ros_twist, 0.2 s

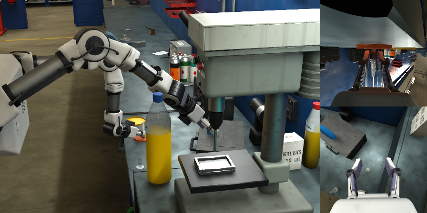R 782 -49 269, 63 23 -74, 34 -94 0, 62. L 587 448 32, 63 63 -46, -70 71 2, 19. Camera 416 -1383 909, 13 92 -37, 99 -15 -2

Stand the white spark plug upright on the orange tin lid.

right_twist: {linear: {x: 0.000, y: 0.000, z: 0.000}, angular: {x: 0.00, y: 0.00, z: 0.00}}
right_gripper: {position: 0.062}
left_twist: {linear: {x: 0.000, y: -0.001, z: -0.015}, angular: {x: 0.00, y: 0.00, z: 0.00}}
left_gripper: {position: 0.010}
